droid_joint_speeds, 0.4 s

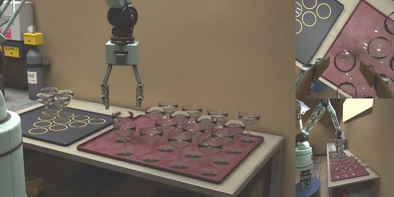R joints 20 34 127 1 20 -40, 590 -196 934, -1 1 -100, 34 -94 -1, 106. Torso joints 160. Base. Camera -1003 -1030 1459, 88 40 -27, 42 -91 1

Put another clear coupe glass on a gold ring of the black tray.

[0.00, 0.03, 0.01, 0.01, -0.04, -0.01, 0.40, 0.000, 0.000, 0.000, 0.000]
